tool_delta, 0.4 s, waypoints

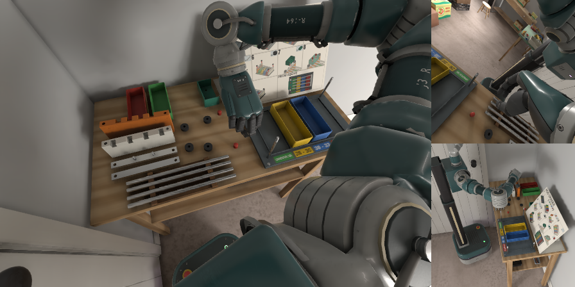R 71 387 290, 1 100 0, 41 0 -91, 13, tips 15 33 124, 24 61 126, 6 61 125, -10 40 66, -21 39 59. Base. Head -32 59. Camera 563, 0 85 52, 100 0 0

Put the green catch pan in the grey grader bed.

R482461507500504467499t500500500i500500500m500499500r500500499l500500500 B500500500
